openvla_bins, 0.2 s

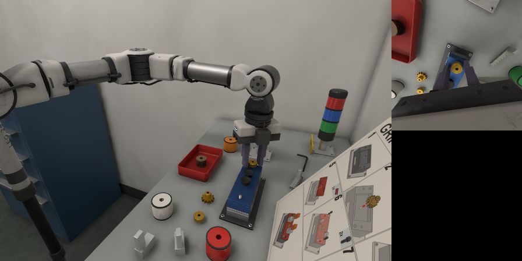R 158 86 580, 1 90 44, 99 -9 14, 33. Base. Camera 409, -2 -90 -44

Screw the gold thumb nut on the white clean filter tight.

128 128 128 128 127 128 0 128 128 128
